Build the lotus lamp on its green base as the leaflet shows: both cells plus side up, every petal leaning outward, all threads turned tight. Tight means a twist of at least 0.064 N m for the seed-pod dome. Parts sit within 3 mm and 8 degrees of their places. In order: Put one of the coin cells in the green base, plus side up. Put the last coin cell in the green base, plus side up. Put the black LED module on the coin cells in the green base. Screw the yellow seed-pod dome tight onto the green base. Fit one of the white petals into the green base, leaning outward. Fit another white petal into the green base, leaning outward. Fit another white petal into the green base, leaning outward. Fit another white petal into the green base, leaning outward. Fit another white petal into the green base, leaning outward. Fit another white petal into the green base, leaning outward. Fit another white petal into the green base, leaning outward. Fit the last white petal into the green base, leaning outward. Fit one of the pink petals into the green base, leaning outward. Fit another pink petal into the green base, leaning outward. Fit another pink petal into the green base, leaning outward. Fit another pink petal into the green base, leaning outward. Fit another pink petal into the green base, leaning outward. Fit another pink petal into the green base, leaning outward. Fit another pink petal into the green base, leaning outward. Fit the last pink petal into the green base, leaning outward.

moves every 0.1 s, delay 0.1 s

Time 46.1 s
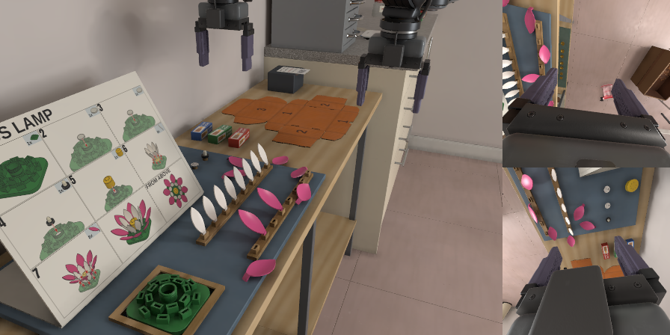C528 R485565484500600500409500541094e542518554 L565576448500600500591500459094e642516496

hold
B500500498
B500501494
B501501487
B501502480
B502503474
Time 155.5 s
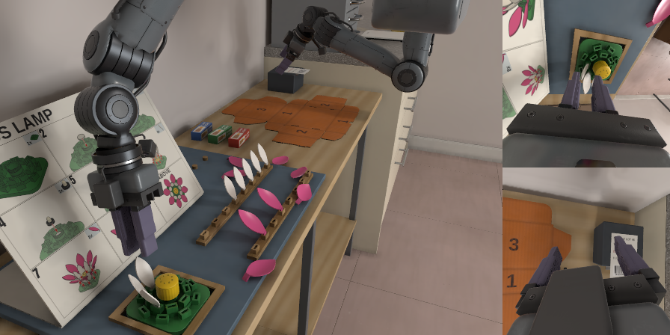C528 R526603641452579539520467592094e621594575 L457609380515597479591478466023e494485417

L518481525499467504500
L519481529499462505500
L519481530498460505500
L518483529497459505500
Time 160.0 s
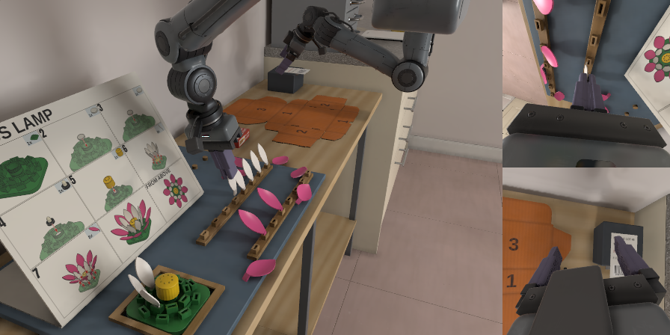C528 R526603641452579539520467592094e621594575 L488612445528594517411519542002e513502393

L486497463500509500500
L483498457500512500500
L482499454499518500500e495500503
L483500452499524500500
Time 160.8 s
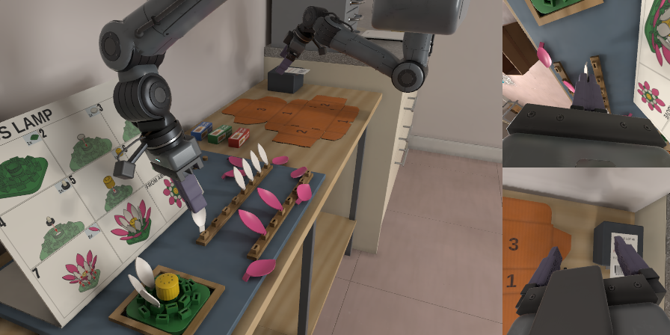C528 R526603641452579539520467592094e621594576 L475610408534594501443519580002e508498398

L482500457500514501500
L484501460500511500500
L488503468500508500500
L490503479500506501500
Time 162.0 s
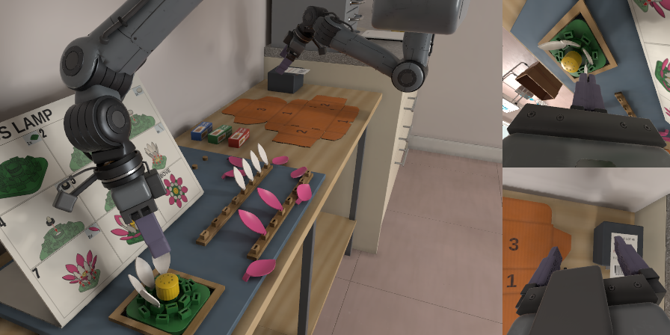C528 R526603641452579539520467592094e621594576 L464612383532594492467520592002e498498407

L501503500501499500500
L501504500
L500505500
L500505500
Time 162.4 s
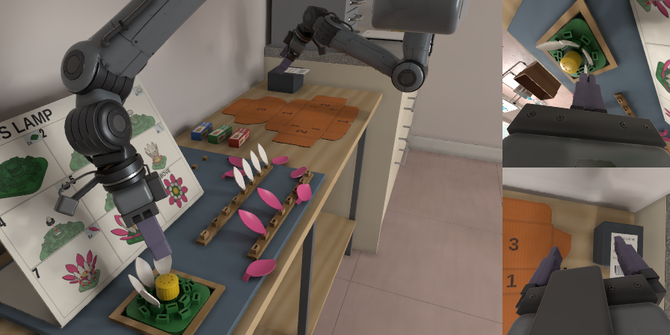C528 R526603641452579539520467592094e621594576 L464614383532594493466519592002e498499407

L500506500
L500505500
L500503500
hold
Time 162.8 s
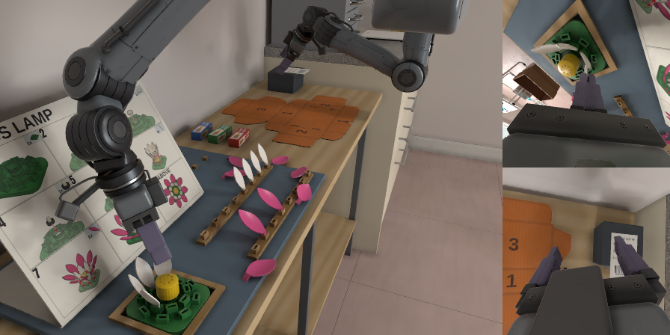C528 R526603641452579539520467592094e621594576 L464616383532594493466519592002e497500408

hold
L501501500500500500526
hold
hold
hold
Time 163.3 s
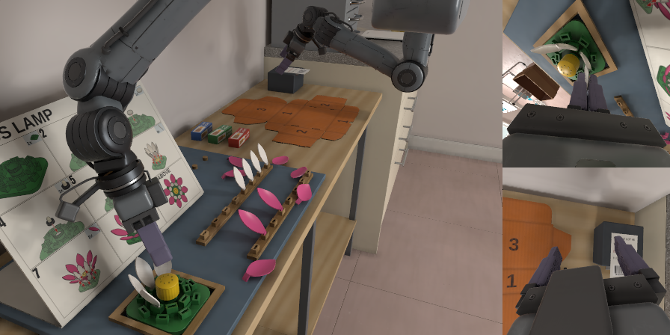C528 R526603641452579539520467592094e621594576 L464616383532594493466519592007e497500408

hold
hold
L499496501
L499488503
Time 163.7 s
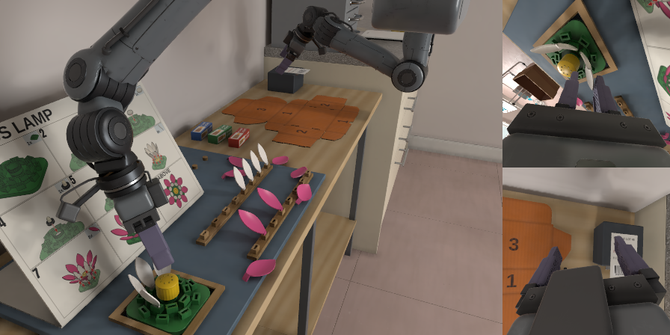C528 R526603641452579539520467592094e621594576 L464616383532594493466519592028e497500408

L499484506
L502486510500499501500
L506491518500496501496
L511495527499493500500
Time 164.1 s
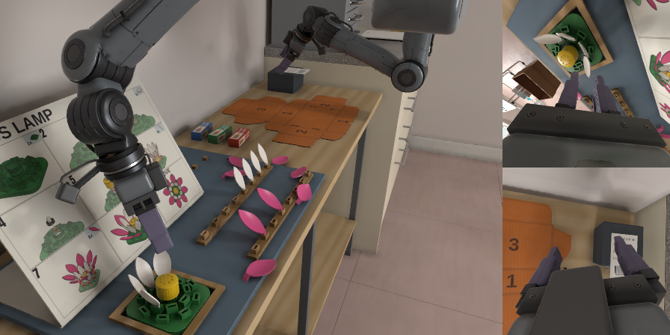C528 R526603641452579539520467592094e621594575 L465610387531595493465518592028e500497406

L514498536498490500500
L516499543498487501500
L517500547498484502500
L517500548497480502500
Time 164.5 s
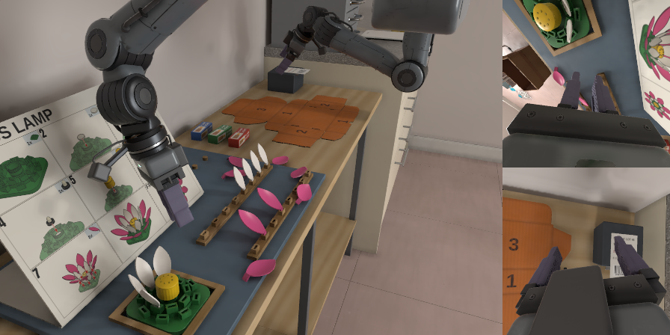C528 R526603641452579539520467592094e621594575 L471609403531595496449520584024e506495400

L517500548497479501500
L517499548497480501500e504502497
L517499548497482501500e499499501
L518500547497484501500e495499504
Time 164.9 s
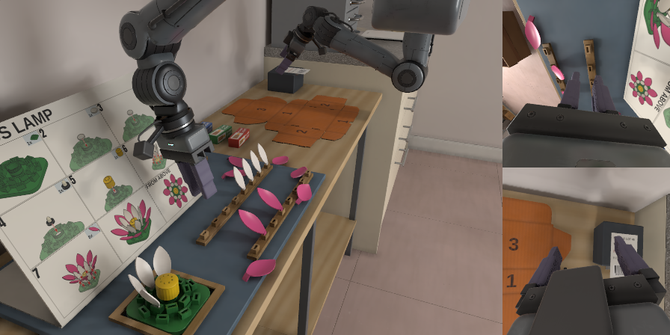C528 R526603641452579539520467592094e621594576 L478609424529596500426522564024e510498396

L518501547498486500500e491498507
L518503547498488500500e487497510
L517504544499490500500
L515505539499492500500
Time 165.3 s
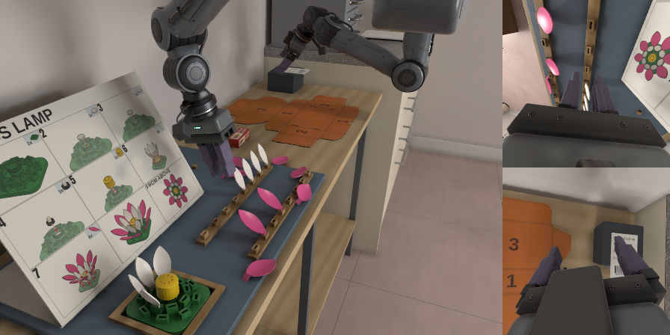C528 R526603641452579539520467592094e621594576 L486610445528596502415524547024e506497400

L512504530499494500500
L508502521500496500500
L504501511500497500500
L502501504
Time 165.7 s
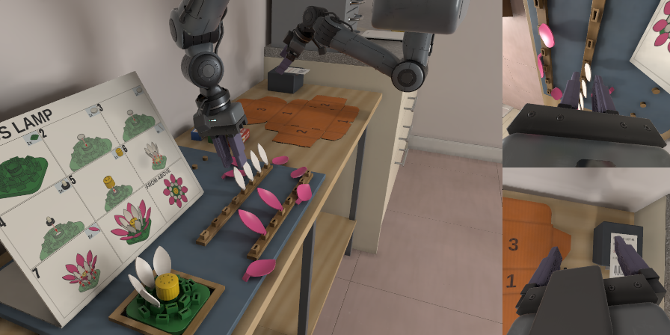C528 R526603641452579539520466592094e621594576 L491611456528596502412524540024e499495407

hold
hold
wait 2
L501506499
L503513499
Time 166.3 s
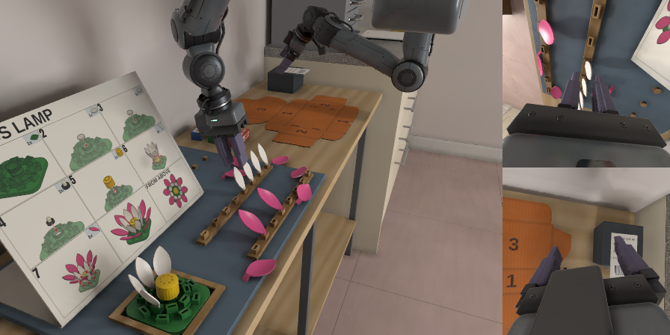C528 R526603641452579539520467592094e621594575 L491612457528596503411524539024e499495407

L504515499
L503512499500501500476
L501507499
L500502500
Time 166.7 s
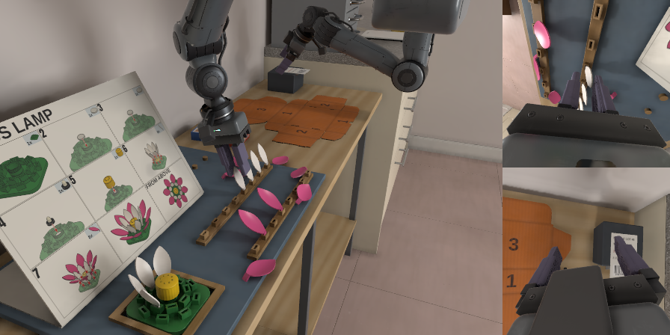C528 R526603641452579539520467592094e621594576 L493617457528596503411525539024e496496409

hold
hold
hold
L500499500
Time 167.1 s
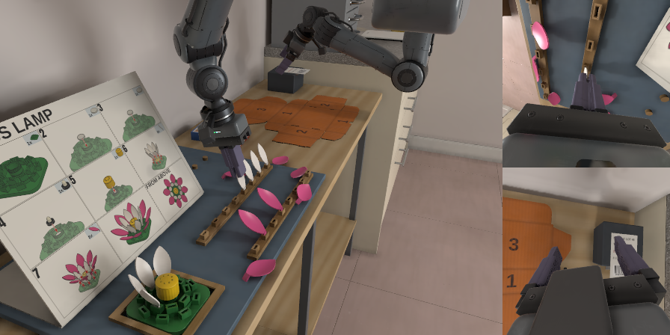C528 R526603641452579539520467592094e621594575 L493618457528596502412524540002e496496410

L500496500
L500493500
L500490500
L500489499
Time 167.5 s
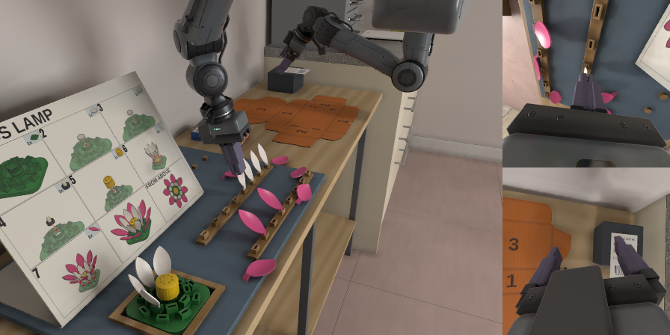C528 R526603641452579539520467592094e621594575 L493616457528596502412524540002e497496409

L499490495500502500500
L498491489500504499500
L496492478500509500500
L494494466500515500500
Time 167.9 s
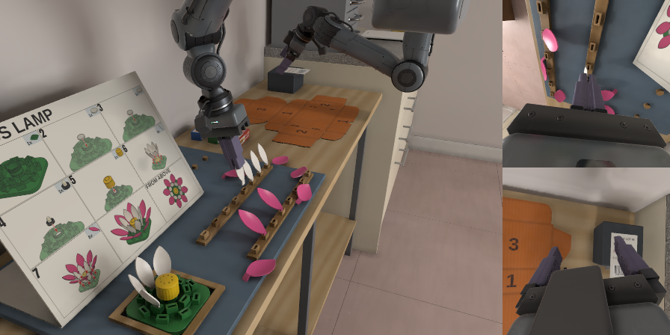C528 R526603641452579539520467592094e621594575 L492612455528596502413525543002e500495405

L491496456500521500500
L487497449500526500500
L485499447499532500500
L484501445499536500500
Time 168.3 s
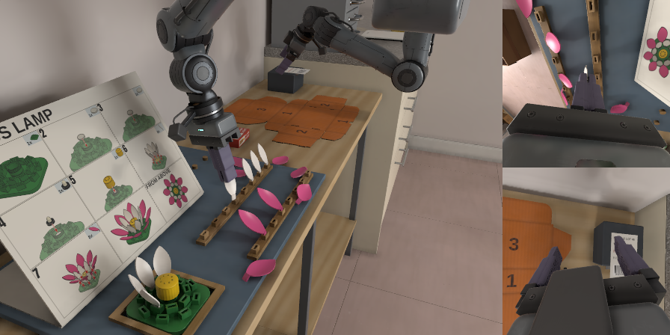C528 R526603641452579539520467592094e621594575 L488610437527596494429524567002e507496399

L485502445499539500500
L486501446500540501500
L487500445500540501500
L487499446500538500500
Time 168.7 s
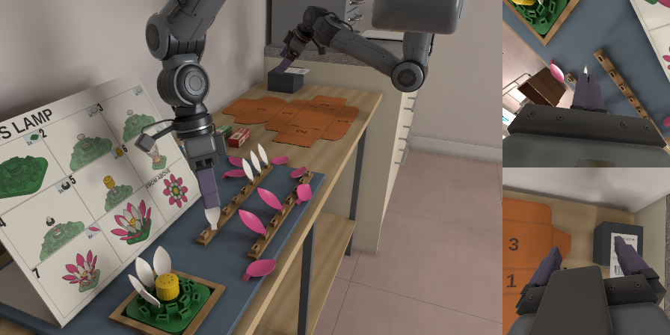C528 R526603641452579539520467592094e621594575 L481610413519596480477524594002e508486401

L485499450500534500500
L483500454500530500500
L485502463500523500500
L488503474500516501500
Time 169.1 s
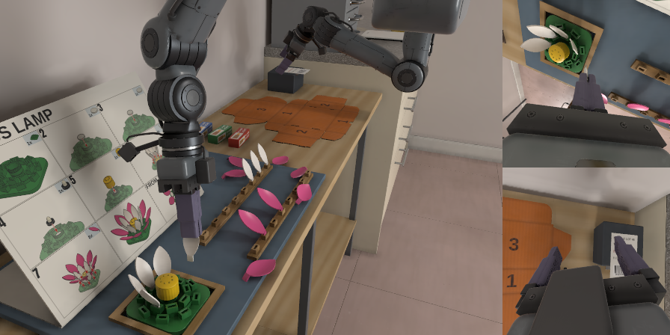C528 R526603641452579539520467592094e621594575 L475610390507596473527524593002e509479403

L493506486500509501500
L497508495
hold
L500502501
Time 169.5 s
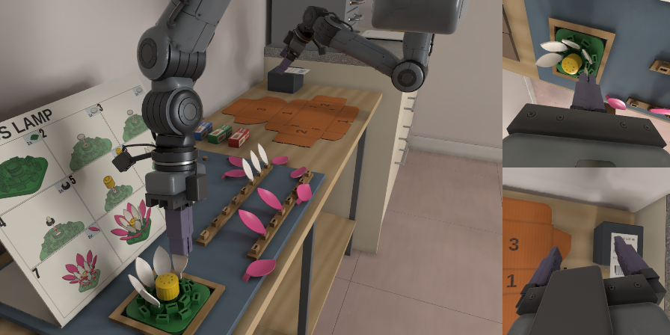C528 R526603641452579539520467592094e621594575 L472613383502596472541524588002e509481402

hold
L501500500
Le498498503
hold
hold
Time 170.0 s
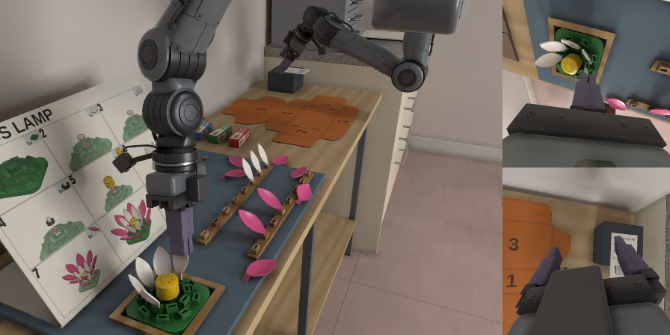C528 R526603641452579539520467592094e621594576 L472613383502596472540525588002e508481403

hold
hold
L499501500
L498502501500501500500
L498503501
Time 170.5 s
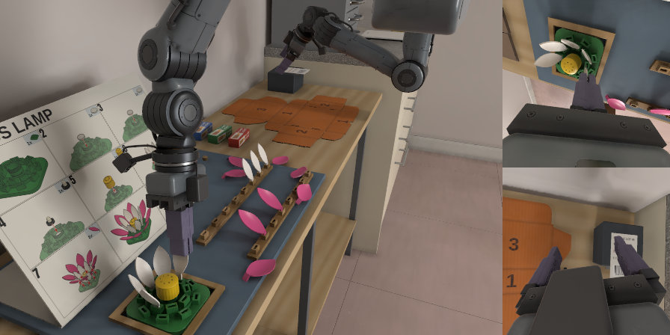C528 R526603641452579539520467592094e621594576 L472613383502596472540524588002e508481403

L500504500
L501505500
L500506500
L499505500
